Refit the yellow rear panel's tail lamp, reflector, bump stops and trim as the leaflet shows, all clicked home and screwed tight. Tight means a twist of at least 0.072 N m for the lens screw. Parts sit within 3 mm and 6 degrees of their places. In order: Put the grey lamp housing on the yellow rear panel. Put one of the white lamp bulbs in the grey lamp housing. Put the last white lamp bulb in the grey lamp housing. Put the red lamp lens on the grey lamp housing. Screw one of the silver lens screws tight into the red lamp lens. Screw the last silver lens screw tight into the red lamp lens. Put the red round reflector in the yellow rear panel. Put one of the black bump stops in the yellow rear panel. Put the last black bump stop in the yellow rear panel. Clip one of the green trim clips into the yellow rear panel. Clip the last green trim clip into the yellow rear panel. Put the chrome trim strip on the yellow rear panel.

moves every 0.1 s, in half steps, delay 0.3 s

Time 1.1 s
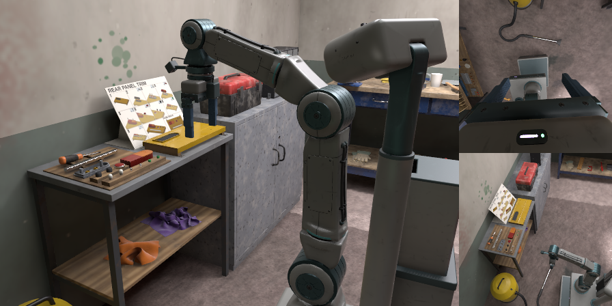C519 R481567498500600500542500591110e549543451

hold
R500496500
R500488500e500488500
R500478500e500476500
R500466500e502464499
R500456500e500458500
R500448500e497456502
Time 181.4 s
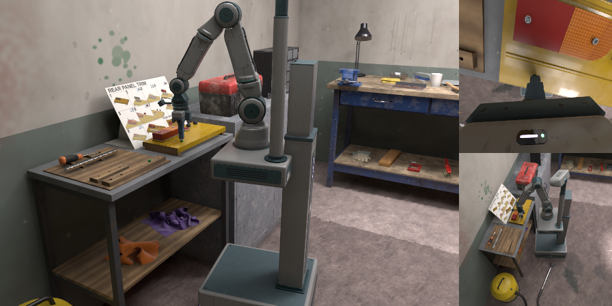C519 R447628677500600500516500599000e498498668

R500522500
R500526500
hold
hold
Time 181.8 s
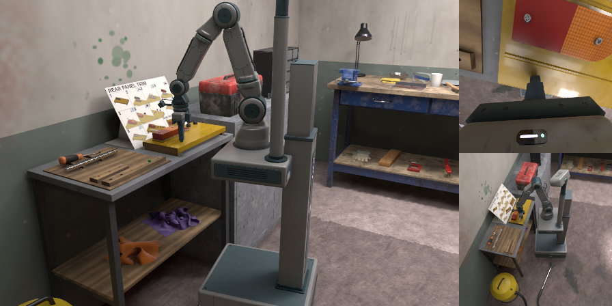C519 R447629677499600500516500599000e497498668

R500522500
R500516500
R500506500
R500496500
R500490500
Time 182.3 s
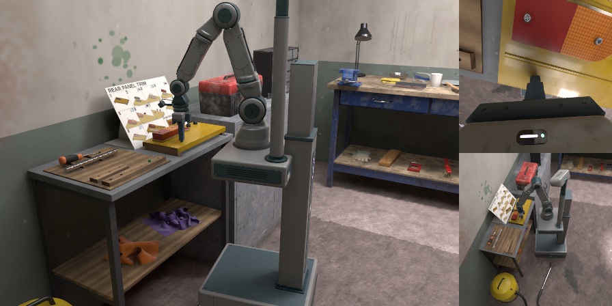C519 R447629677500600500516500599000e497498668

R500488500500500500520
R500492500
hold
hold
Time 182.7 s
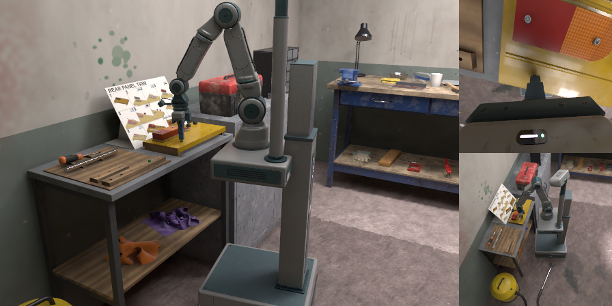C519 R447627677500600500516500599015e499498668

hold
R500504500
R500506500
R500512500
R500514500
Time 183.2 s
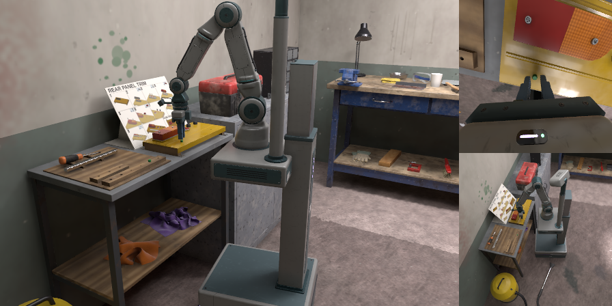C519 R447627677500600500516500599020e499498668

R500512500
R500508500
hold
hold
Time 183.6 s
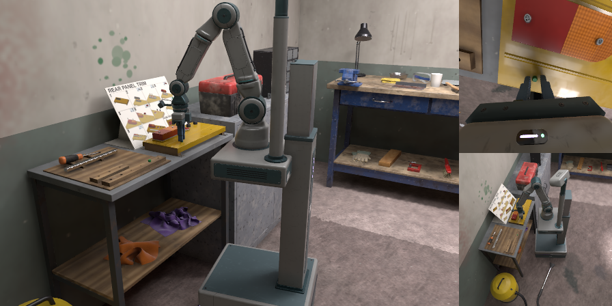C519 R447630677500600500516500599020e497498668

R500500500500500500480
hold
hold
hold
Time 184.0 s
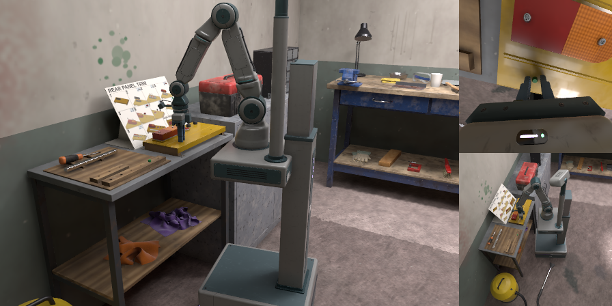C519 R447630677500600500516500599011e496498668

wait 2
R500498500
R500496500
R500496500
hold
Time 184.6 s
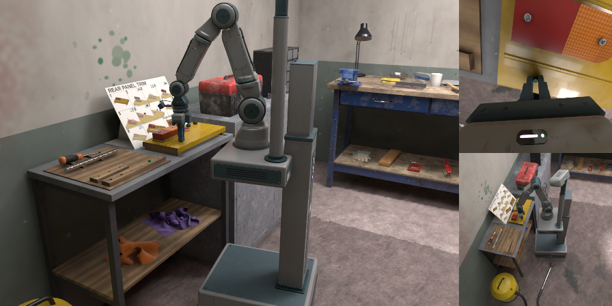C519 R447630677500600500516500599011e496498668

hold
R500492500
R500482500
R500470500
R501464502
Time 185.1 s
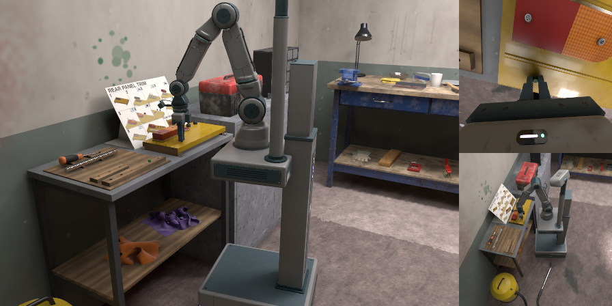C519 R447629677500600500516500599011e497498668

R501468502
R500478500
R500490500
hold
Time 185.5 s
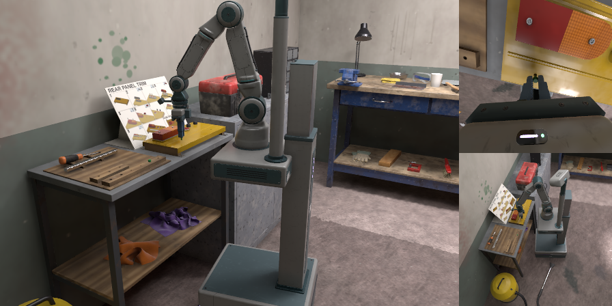C519 R447623677500600500516500599011e504496667

R500500500
hold
R500502500
R500512500
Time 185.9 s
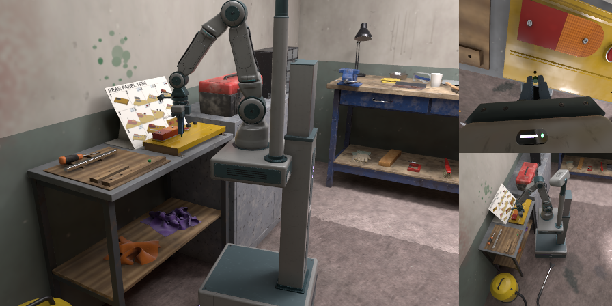C519 R447621677500600500516500599011e505496667

R500520500
R499520498
R499514498
R500516500
R500522500
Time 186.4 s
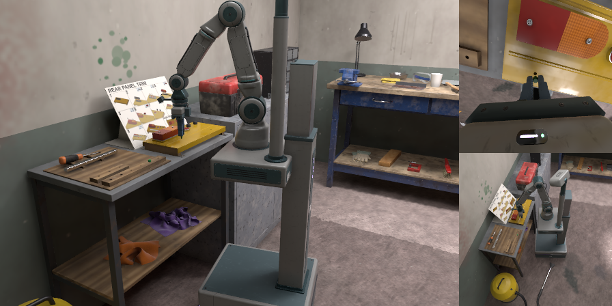C519 R447624677500600500516500599011e502497668

R500524500
R500524500
R500522500
R500518500
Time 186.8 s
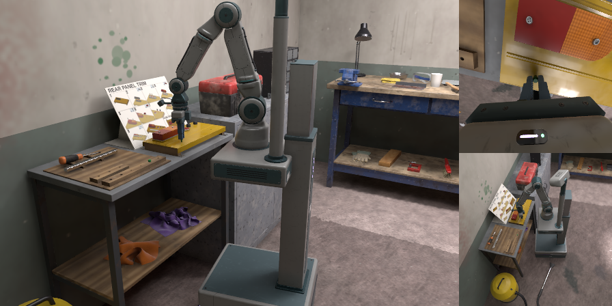C519 R447628677500600500516500599011e498498668

R500518500
R500520500
R500520500
hold
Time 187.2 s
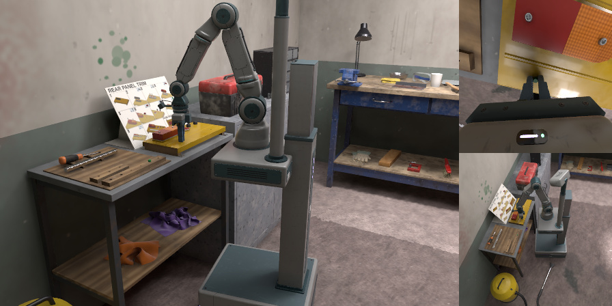C519 R447630677500600500516500599011e496498668

hold
hold
R500506500
R500498500
R500496500
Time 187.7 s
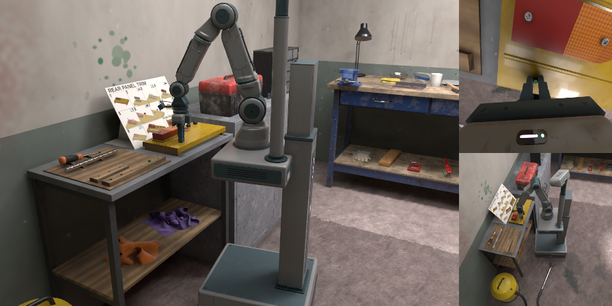C519 R447631677500600500516500599011e495499668

hold
hold
R500496500500500500510
hold
hold
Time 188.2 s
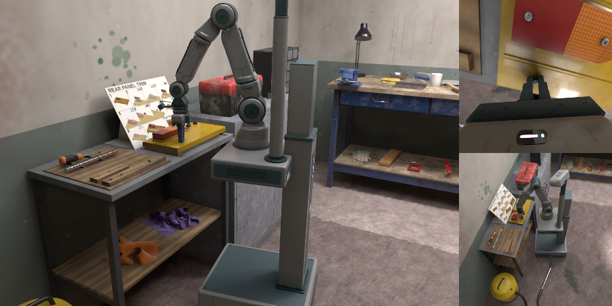C519 R447631677500600500516500599011e495499668

hold
R500494500
R500482500
R499476496
R493478488
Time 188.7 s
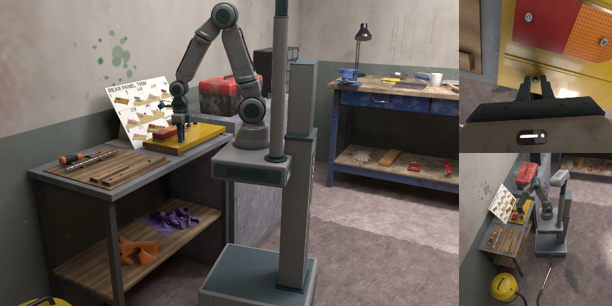C519 R447630677500600500516500599021e496498668

R484482470500500500503
R471482447
R460486427
R452494413500502500500
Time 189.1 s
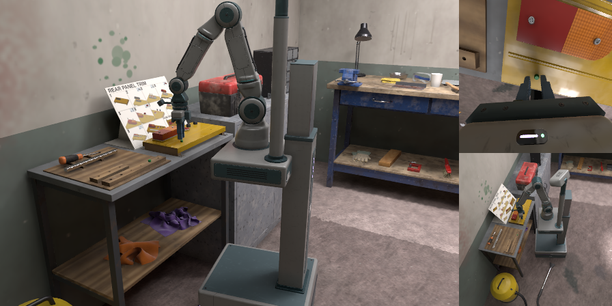C519 R446626676500600500516500599021e500497667

R449500406e463512466
R447500404
R447500404
R447500407
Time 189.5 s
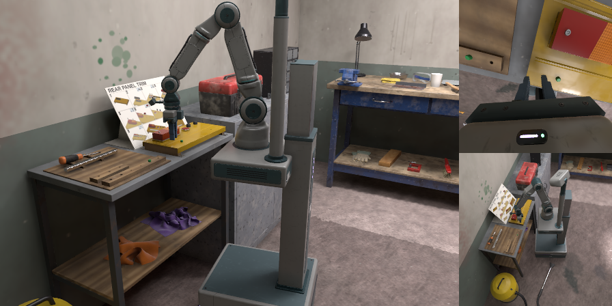C519 R437623659500600500517500599024e495499662

R451506411
R458516421
R469522441
R479522463
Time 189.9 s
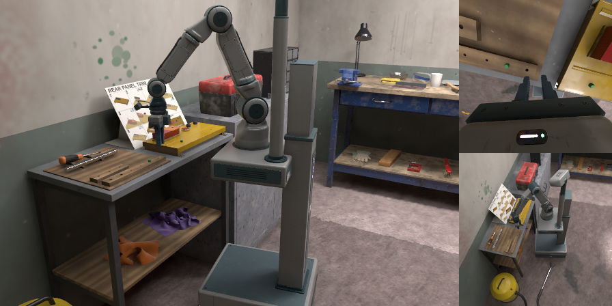C519 R428623641500600500517500599024e488502656

R488516481
hold
hold
hold
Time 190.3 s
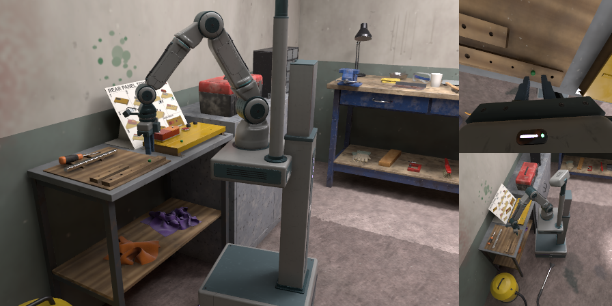C519 R421627627500600500517500599024e480506649

hold
R500508500
R500516500500502500500
R500520500
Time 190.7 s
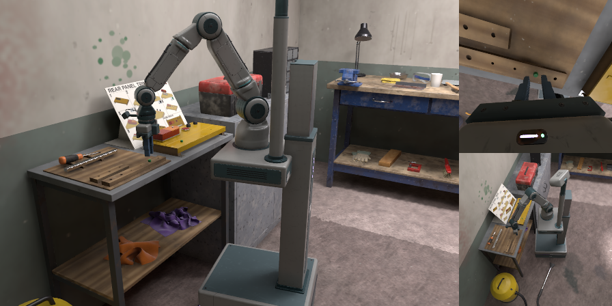C519 R420628627500600500517500599024e479507649

R500518500500500500500
R501520502
R501520502
R500512500
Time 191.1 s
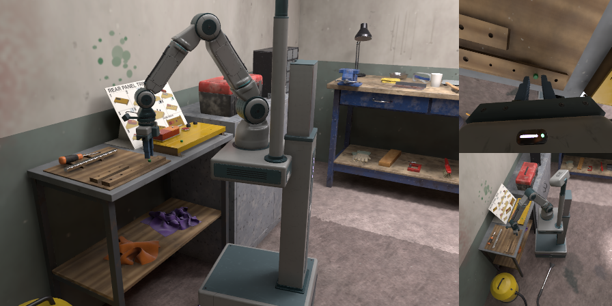C519 R420632626500600500518500598024e477508648

R500504500
hold
R500500500500500500476
hold
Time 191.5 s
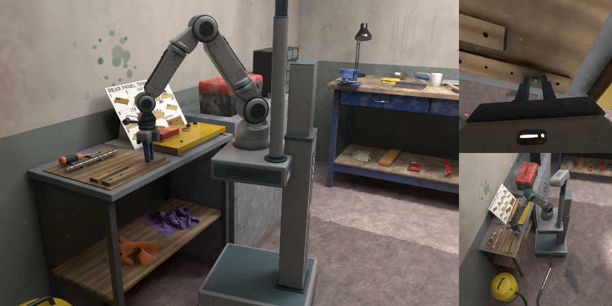C519 R420635627500600500518500598024e475510647

hold
hold
R500490500
R500472500
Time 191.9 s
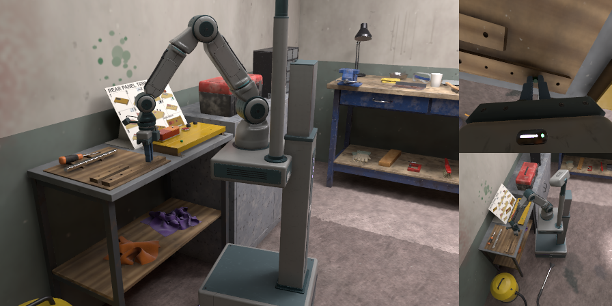C519 R420635627500600500517500598010e475510647

R501460502
R504464505
R510464515
R518458532
R529456553
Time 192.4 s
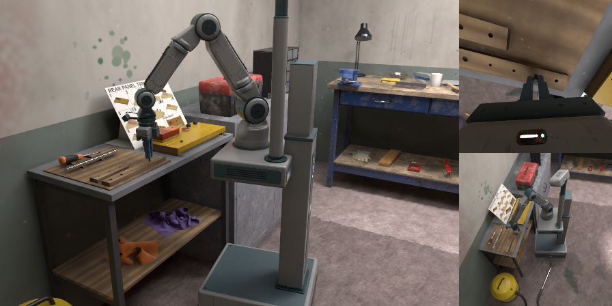C519 R421629627500600500517500598010e479507649

R544468575
R552484589
R555496596
R555500599
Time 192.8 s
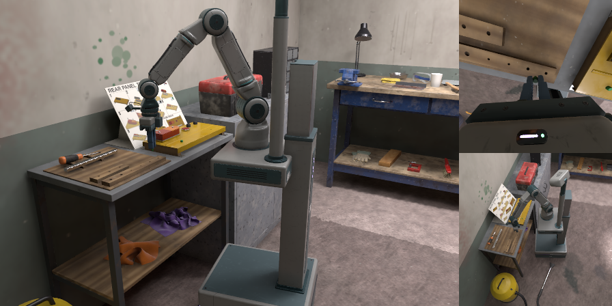C519 R424621633500600500517500598010e486503653

R556500601
R558500600
R557500598
R557500598
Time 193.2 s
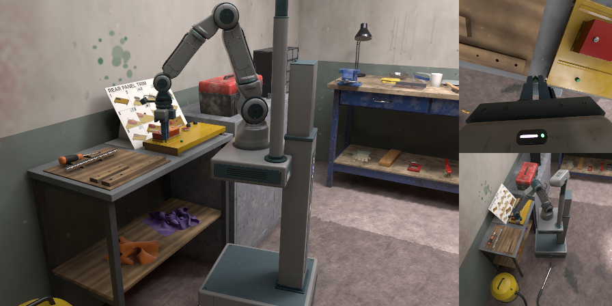C519 R436619656500600499517501598010e500497663

R555500599
R555500599
R555500599
R556500601
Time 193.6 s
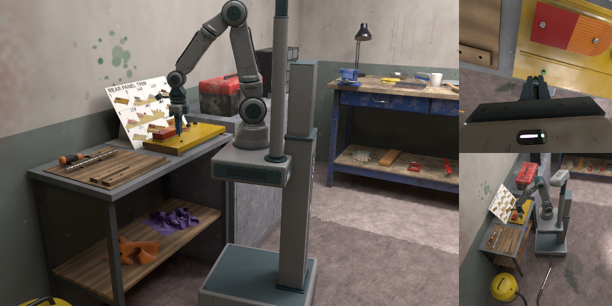C519 R447619675500600500517500598010e506496666

R556500601500498500500
R555500599
R555500599
R554502598
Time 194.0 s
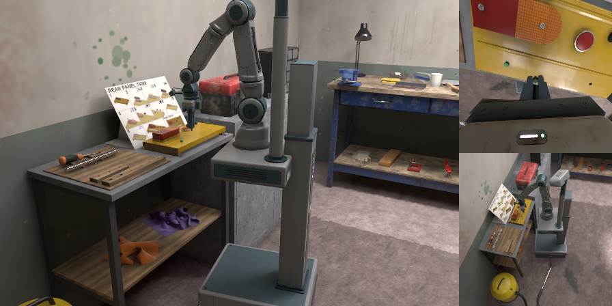C519 R460619699500600499517501599010e512495671

R549506591
R539508576
R526510553
R515508529
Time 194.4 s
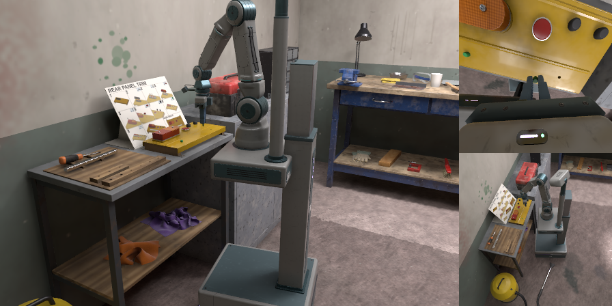C519 R470619717500600499516501599010e511496674

hold
hold
hold
R503512500
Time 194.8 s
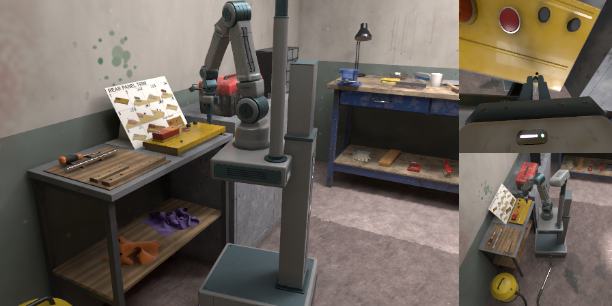C519 R477621729500600500517500599010e507497679

R504522502
R503520500
R500514500
R500516500
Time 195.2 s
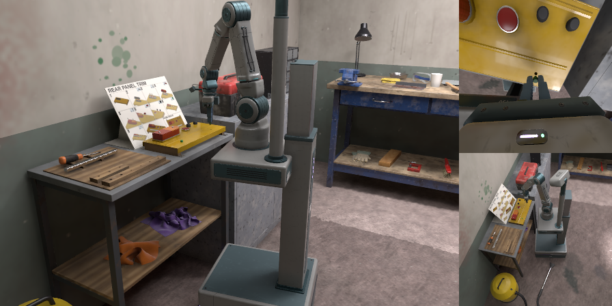C519 R477622729500600500517500599010e507497679

R500520500
R500522500
R500522500
R500520500
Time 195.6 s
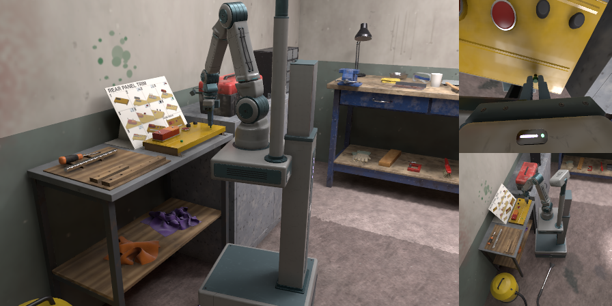C519 R477627729500600500516500599010e503498682

R500518500
R498518501
R498520501
hold
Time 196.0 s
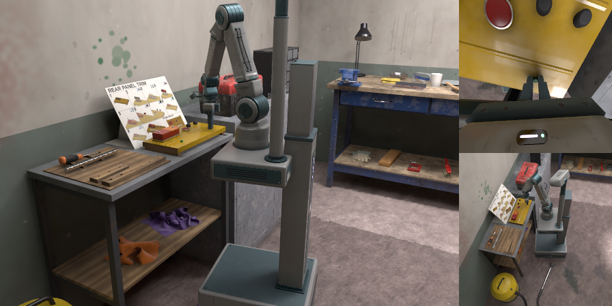C519 R477630729500600500516500599010e500499684

hold
hold
R500506500
R500498500
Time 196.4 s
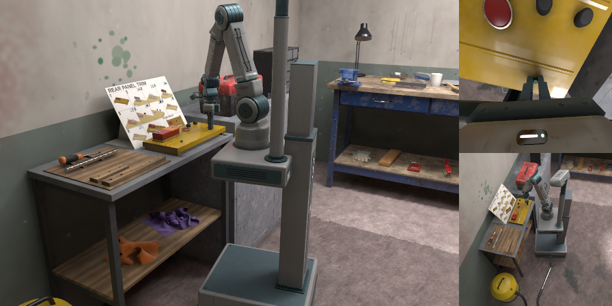C519 R477631729500600500517500599011e500500685

R500496500
hold
hold
R500496500500500500510
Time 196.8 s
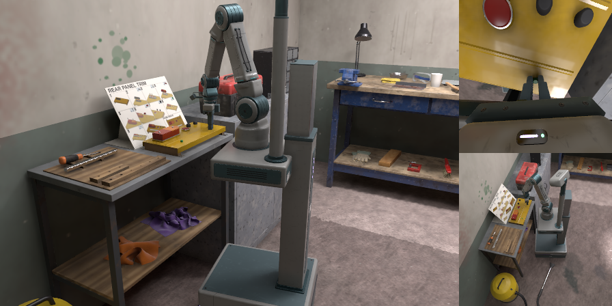C519 R477631729500600500517500599011e500500684

hold
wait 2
R500494500
R500482500
R499472498
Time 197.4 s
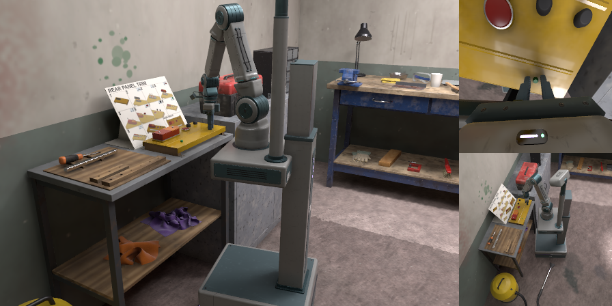C519 R477630729500600500516500599021e500499684

R496470495500496500500
R484462487500490500500
R470450478500484500500
R453450463500480500500
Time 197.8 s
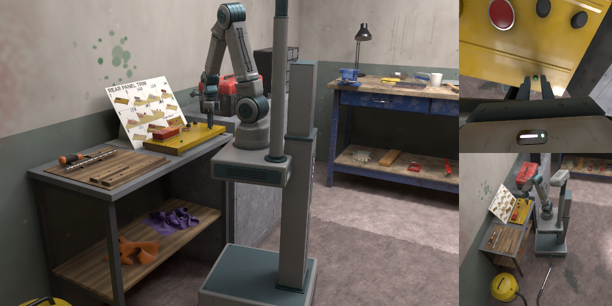C519 R477627729500600500517500599021e503498682

R436464451500478500500
R421482442500476500500
R415494437500476500500
R415498434500476500505
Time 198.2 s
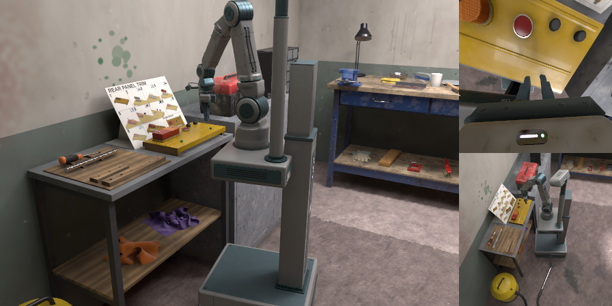C519 R470617723500600500504500600021e510496675

R414500433498474501500
R414500433498474501500
R412500434498476501500
R412500434500476500500
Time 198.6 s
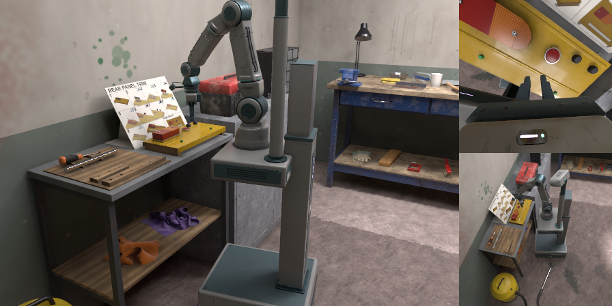C519 R452615709500600501486499599026e505497673

R412500434500474500500
R412500434500474500500e446516484
R412500434498476501500e445520482
R412500434498476501500
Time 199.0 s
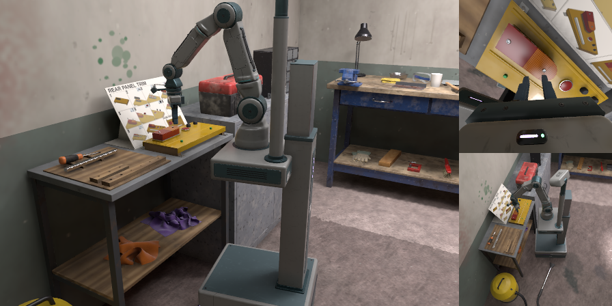C519 R433615694501600500468500595026e495499671

R414500436498476501500
R414500436500474500500
R412500434500474500500
R412500434500476503500
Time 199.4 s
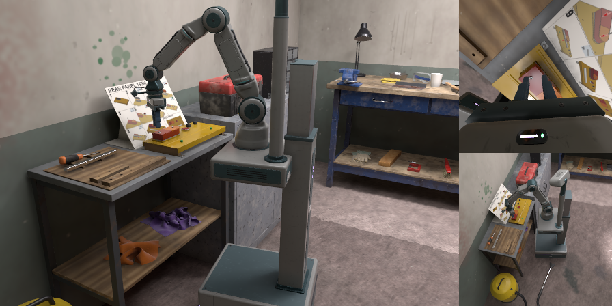C519 R417615682500600500453500588026e486502668

R412500434500476503500
R412500434500476500500
R412500434500474500500
R417504436498476501500
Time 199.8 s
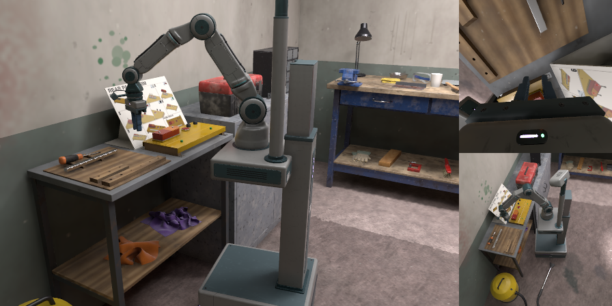C519 R399615667500600500438500578026e473509665

R422508439498476501500
R431522448498476501500
R442538459501478502500
R462544471501484502500
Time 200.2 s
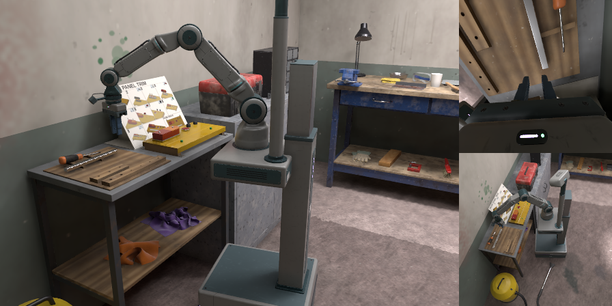C519 R381615653501600500424500565026e460519660

R476538483498490501500
R489524493498494501500
hold
hold
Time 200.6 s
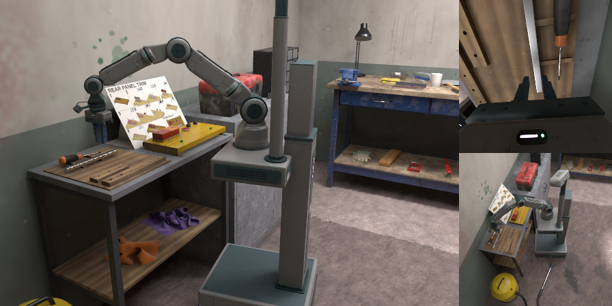C519 R369622643501600500415500553026e449531656

hold
R498500501
hold
hold
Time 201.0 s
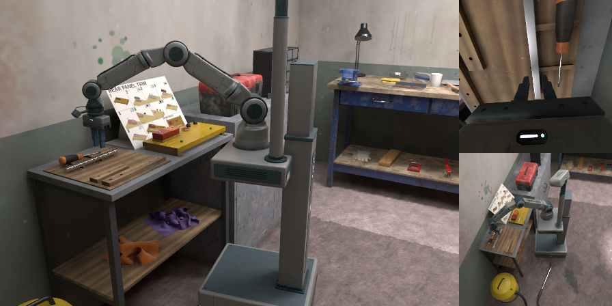C519 R367625642500600500414500551026e448533656

R495506491
R488512479
R481520469
R479522463
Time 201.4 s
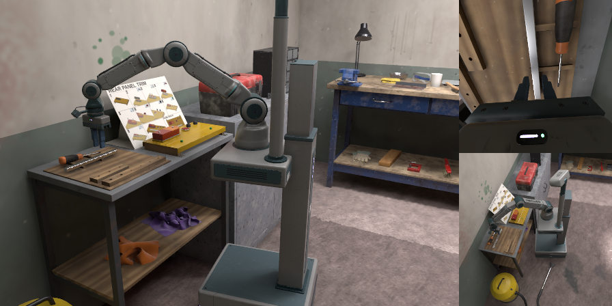C519 R367625642500600500414500551026e448533656

R481520466
R485518474
R492518486
R496520495
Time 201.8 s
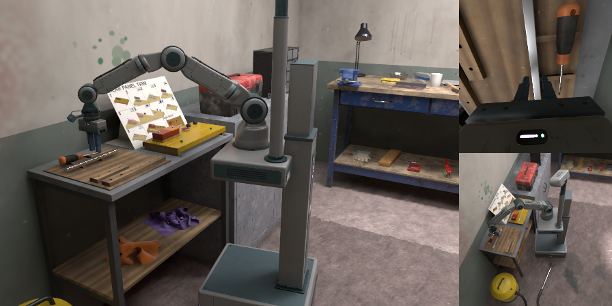C519 R363630635500600500414500551026e444540652

R500522500
R500522500
R500514500
R500506500
